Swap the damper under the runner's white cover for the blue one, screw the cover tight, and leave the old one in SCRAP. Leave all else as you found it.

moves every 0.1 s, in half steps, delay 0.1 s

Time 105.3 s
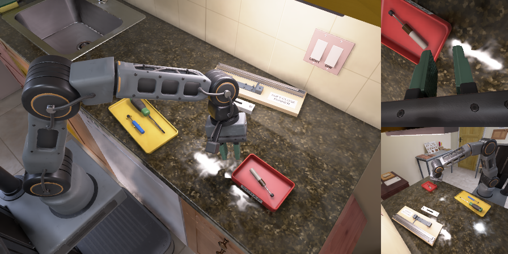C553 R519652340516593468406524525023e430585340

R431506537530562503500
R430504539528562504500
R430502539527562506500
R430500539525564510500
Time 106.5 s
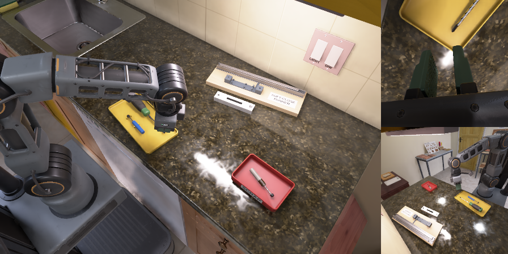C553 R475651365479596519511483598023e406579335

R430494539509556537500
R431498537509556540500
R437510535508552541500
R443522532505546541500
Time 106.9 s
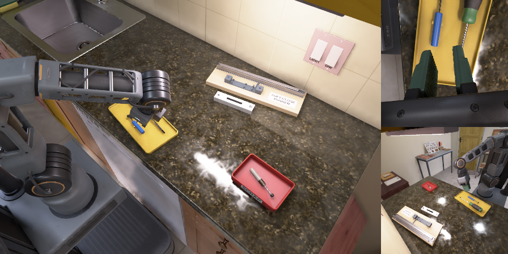C553 R458650374465585539560488579023e398579333

R462536523503532530500
R481544512502516517500
R493530504501506507500
hold
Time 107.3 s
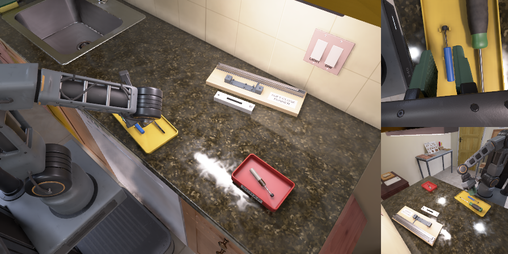C553 R450658379458577549576501565023e400579333

hold
R501500499500500500500
R501502499
R501516499
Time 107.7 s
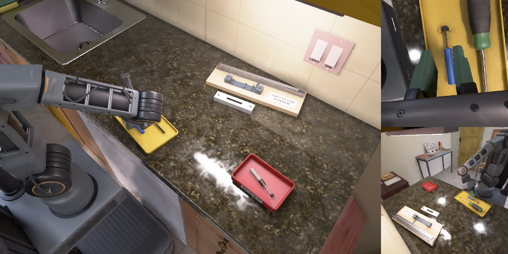C553 R450658379458577549576500565023e400579333

R504532499
R504536499
R501532499
R500524500
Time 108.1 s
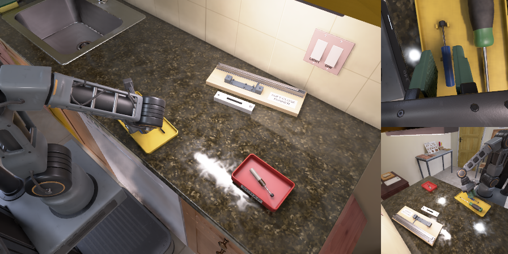C553 R451664378458577549576501565023e404579335

R500516500
R500508500
hold
hold
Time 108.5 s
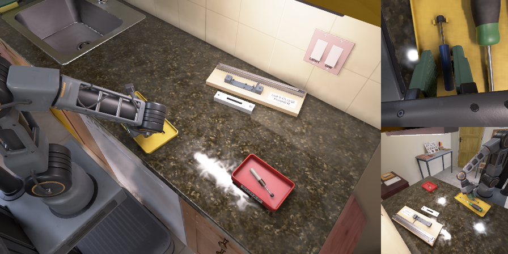C553 R451667378458577549576500565023e406579335

R500500500500502500494
hold
R500500500500500500500
hold
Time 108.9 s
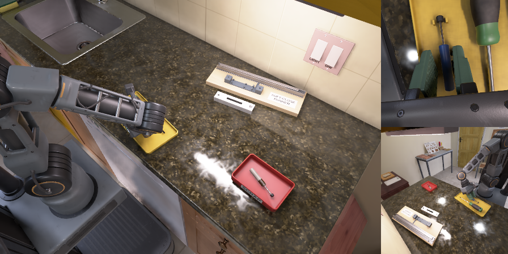C553 R451667378459577549577500564020e405579335

R500500500500500500494
hold
R500500500500500500496
hold
R500500500500500500496
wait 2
R501476499500498497500
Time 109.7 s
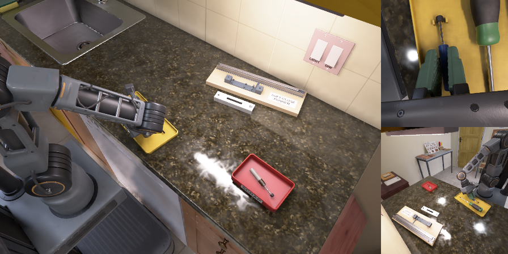C553 R451667378459577549577500564012e405579335

R507452499500492494500
R524446500501474483500
R544454501502456472500
R556466503502446466500
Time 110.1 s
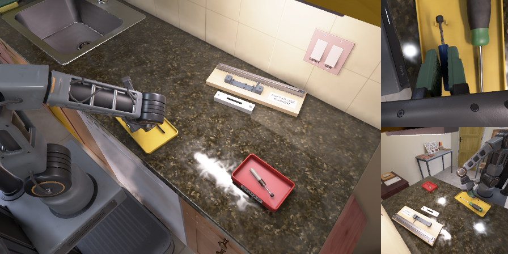C553 R453659378459579546570495571012e402579334

R561478505502442463500
R563486508500442465500
R565490509499442466500
R565494512500440467500
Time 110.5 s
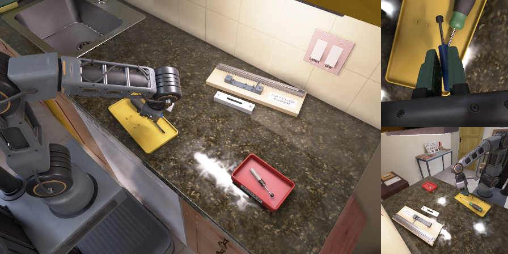C553 R467654379465589530530480593012e409580337

R566496513500438470500
R567496515497438473500
R566498516496440471500
R566498519494438473500
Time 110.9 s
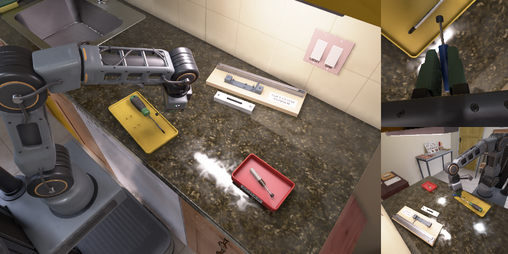C553 R481652382475596515479479596012e419582342

R567498521494436476500
R567498523491436478500
R564498526491438478500
R564496529490438480500
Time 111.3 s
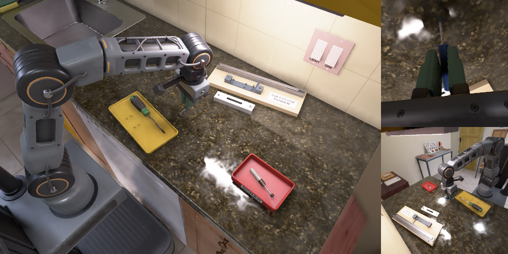C553 R496652387489599502434491574012e427586348

R564496529485436481500
R562496530484436482500
R560494534482436483500
R560492534481438485500
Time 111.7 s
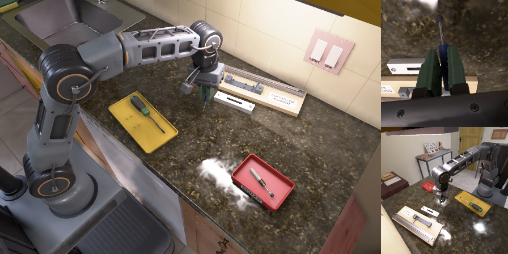C553 R512651394507599490404510528012e437593357

R556494536478438485500
R555494537475438485500
R552492540474438486500
R549494539471440489500
